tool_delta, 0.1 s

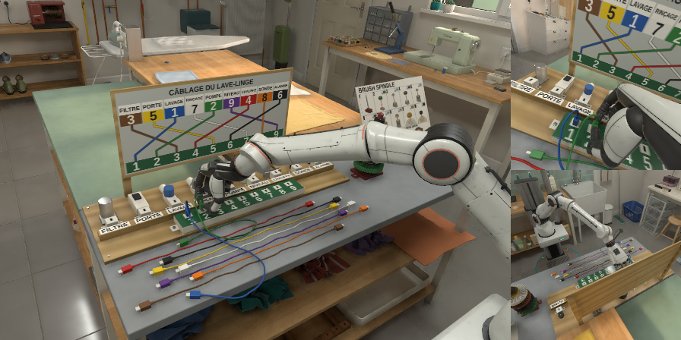R -114 682 911, -28 95 -12, -48 -3 87, 1, tips 23 50 154, 26 81 157, 10 64 88, -15 61 79, -32 59 72. Base. Camera 727, 3 51 86, 100 -6 0

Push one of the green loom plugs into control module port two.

R497497511501500500499t504524488i504476485m500500500r500500499l501500500 B500500500
